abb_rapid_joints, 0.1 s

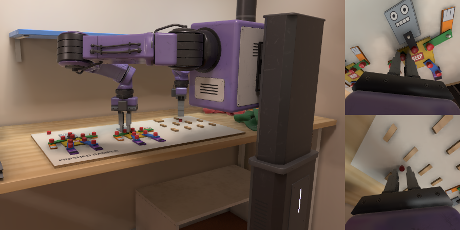R joints 118 32 43 103 -52 -66 29, 490 -163 50, 0 0 -100, -70 71 0, 24. L joints 90 50 75 112 57 91 -10, 451 178 36, 0 0 -100, -71 -70 0, 16. Torso joints 718. Base. Camera -518 834 321, 72 -67 -19, -68 -73 1
T_ROB_R: MoveAbsJ [118.1,31.9,43.2,103.3,-52.3,-66.2,29.1], vmax, fine, tool0;
T_ROB_R: g_MoveTo 23.9;
T_ROB_L: MoveAbsJ [90.3,50.5,75.0,112.4,57.3,91.4,-9.8], vmax, fine, tool0;
T_ROB_L: g_MoveTo 15.7;
Set_torso [717.8];
Set_base [0.0,0.0,0.0];

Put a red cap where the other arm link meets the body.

T_ROB_R: MoveAbsJ [115.9,31.1,42.5,102.2,-54.1,-64.0,28.6], vmax, fine, tool0;
T_ROB_L: MoveAbsJ [90.1,50.4,74.9,112.4,57.2,91.2,-9.5], vmax, fine, tool0;
T_ROB_L: g_MoveTo 29.8;
